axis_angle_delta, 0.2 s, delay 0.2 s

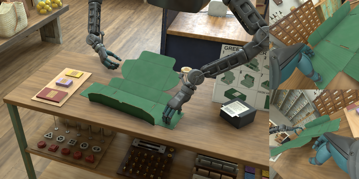R 221 -242 902, -34 85 -39, 94 32 -12, 36, tips 15 21 124, 21 72 125, 4 72 126, -12 72 122. L 449 233 857, 1 -5 -100, -95 30 -2, 83, tips 15 2 125, 21 -96 125, 4 -96 125, -12 -96 122. Base. Camera 1488 665 1776, -70 -44 -57, -53 85 1

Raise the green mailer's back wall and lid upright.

right position: -4.2 6.5 -1.7; rotation: 0.92 0.10 0.38 5.7; gripper: 3.6; thumb: 0.0 0.0 0.0; index: 0.0 0.0 0.0; ring: 0.0 0.0 0.0
left position: -0.2 0.0 -1.4; rotation: -0.10 0.97 -0.24 0.8; gripper: 6.8; thumb: -0.1 -1.0 0.1; index: 0.0 0.0 0.0; middle: 0.0 -1.1 0.0; ring: 0.0 -0.1 0.0
base: 0.0 0.0 0.0
